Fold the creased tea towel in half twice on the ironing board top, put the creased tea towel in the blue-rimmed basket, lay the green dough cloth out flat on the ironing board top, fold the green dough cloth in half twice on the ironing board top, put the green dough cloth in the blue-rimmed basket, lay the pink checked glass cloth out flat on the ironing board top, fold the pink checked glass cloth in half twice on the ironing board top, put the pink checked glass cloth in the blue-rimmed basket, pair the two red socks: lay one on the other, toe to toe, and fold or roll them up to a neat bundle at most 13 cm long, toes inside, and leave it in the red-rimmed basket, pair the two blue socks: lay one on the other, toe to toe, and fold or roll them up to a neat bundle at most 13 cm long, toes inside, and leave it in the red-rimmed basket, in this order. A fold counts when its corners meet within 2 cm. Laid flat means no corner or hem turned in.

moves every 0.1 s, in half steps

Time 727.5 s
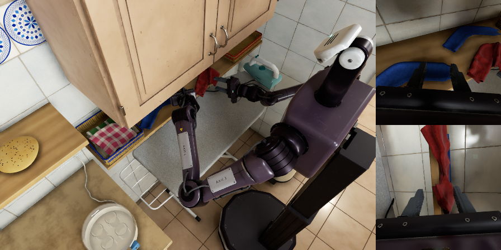C554 R531751502417517554486401510056e663726477 L483728467474550583596500530044e502717335

R501494497510498515500
R501494497507498510500
hold
R502498499
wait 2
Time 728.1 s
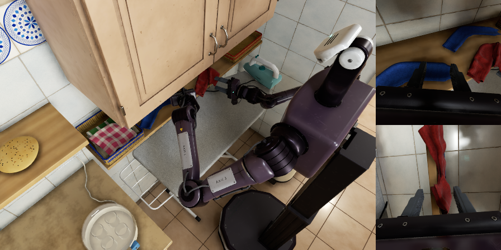C554 R531751502416510553491401505056e663727476 L483728467474550583596500530044e502717335

R497498504
R494496510500500500496
R496492509
R498490505500500500486
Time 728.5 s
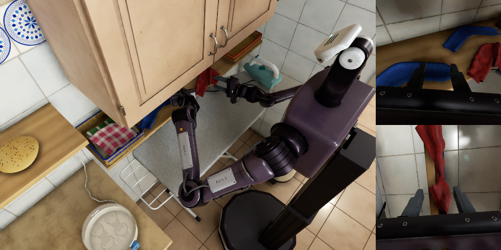C554 R530750504416510553491401505056e662727476 L483728467474550583596500530044e502717335

R500488500
R504484498500500500480
R504484498
R503486496
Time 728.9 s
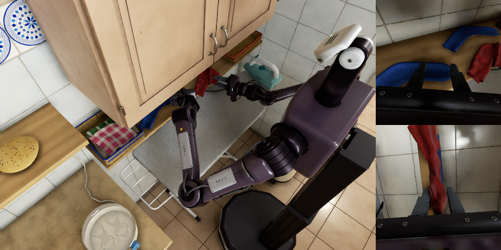C554 R530747504416510553491401505032e662726477 L483728467474550583596500530044e502717335

R503490496
hold
hold
hold
R502500499500500500495
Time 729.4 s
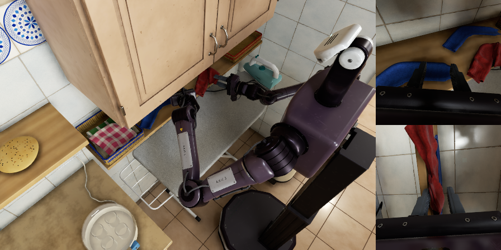C554 R530746504416510553491401505032e663726477 L483728467474550583596500530044e502717335

hold
hold
hold
hold
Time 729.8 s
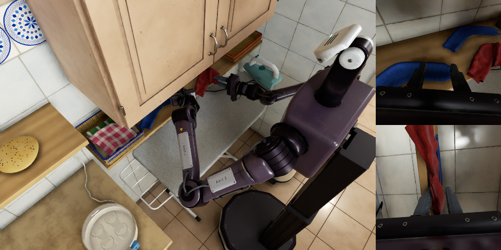C554 R530746504416510553491401505027e662726477 L483728467474550583596500530044e502717335

hold
R501498497500500500495
hold
R504502498500500500495
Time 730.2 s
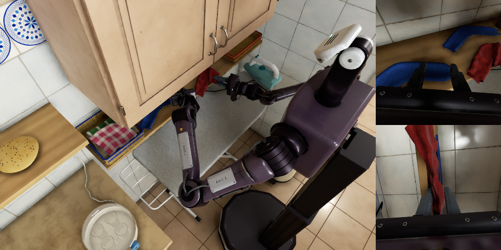C554 R530746504416511553491401506017e662726477 L483728467474550583596500530044e502717335

R504504498
R504504498500500500496
R501504497
R501504497500500500496
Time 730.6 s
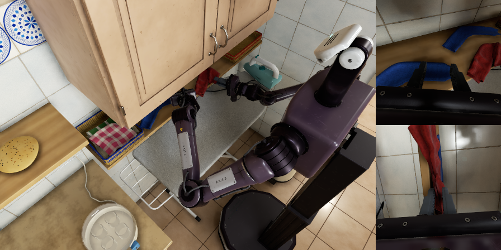C554 R530748504416511553491401506008e662726477 L483728467474550583596500530044e502717335

R504504498
R504504498500500500492
R502504499
R501504497
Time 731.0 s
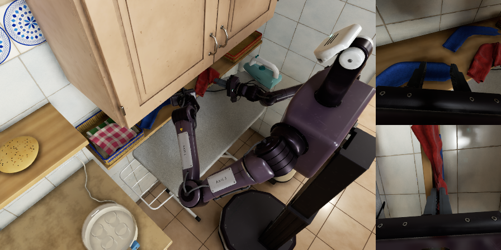C554 R530749504416511553491401506003e662726477 L483728467474550583596500530044e502717335

R503504496
R504504498
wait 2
R501498497
hold
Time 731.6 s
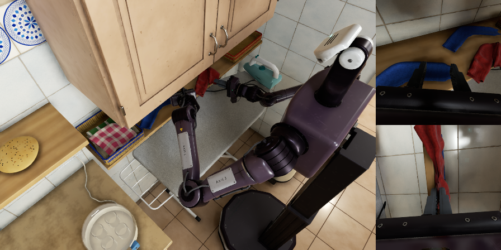C554 R530750504416511553491401506003e662726476 L483728467474550583596500530044e502717335

hold
R502492499499502498500
R502484499498506496500
R500478500497508495500
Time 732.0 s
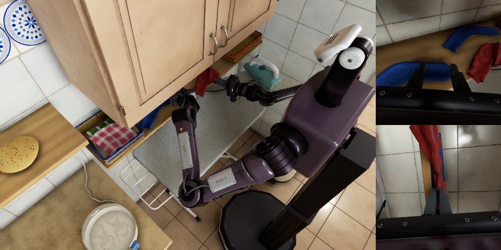C554 R530748504418513556489401507003e662727476 L483728467474550583596500530044e502717335

R497476499495508494500
R497476499493510490500
R496480502492514488500
R491480505489516488500
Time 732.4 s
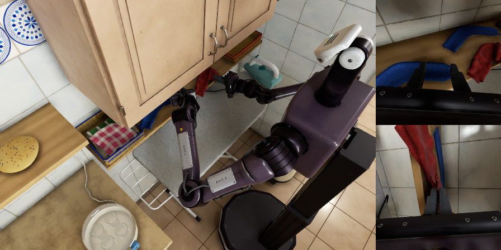C554 R529743505425522562483402514003e659728476 L483728467474550583596500530044e502717335

R488484506486516487500
R486488507486518487500
R484490508488518486500
R483494506486516487500
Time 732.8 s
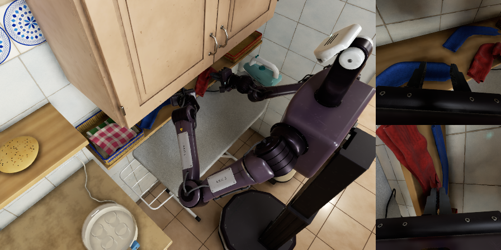C554 R525741507436536568475407526003e648732475 L483728467474550583595500530044e502717335

R486498507485516488500
R487500509485516488500
R484500508485514488500
R484500508484514486500
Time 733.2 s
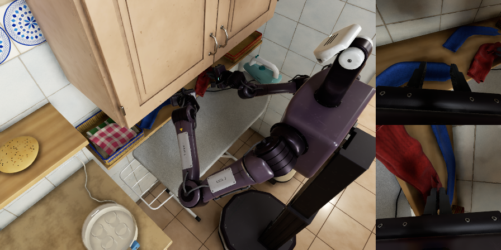C554 R521741509448550569470413540003e635733475 L483728466474550583595500530044e502717335

R488502508482514487500
R491504505480512488500
R495504503480510488500
R499506503480508488500
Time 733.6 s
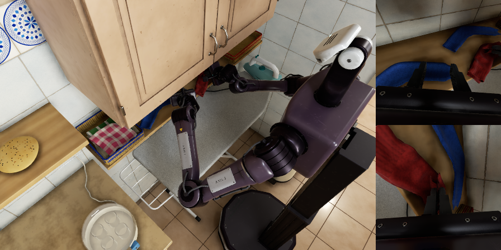C554 R519743510460565565466424555003e625731475 L483728466474550583596500530044e502717335

R499510503480508488500
R500510500484506490500
R502506499487504493500
hold
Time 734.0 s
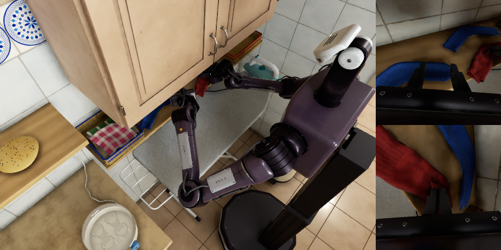C554 R518745511467574559464433565003e619732472 L483728466474550583595500530044e502717335

hold
hold
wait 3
R503498501
hold
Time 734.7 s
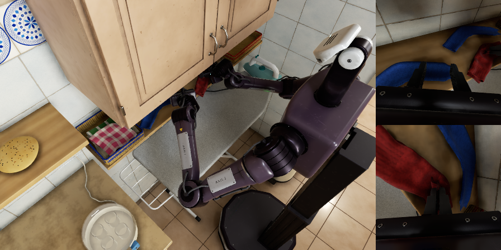C554 R518745511467574559464433565003e618732472 L483728466474550583596500530044e502717335

hold
hold
R502490499506500504500
R501484502513500507500
R501480502516500510500
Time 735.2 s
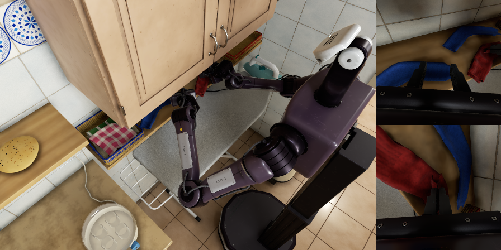C554 R518743511465570562466429561003e620731474 L483728466474550583596500530044e502717335

R499478503520500512500
R498480505522500513500
R497486504524500512500
R495492507524500512500
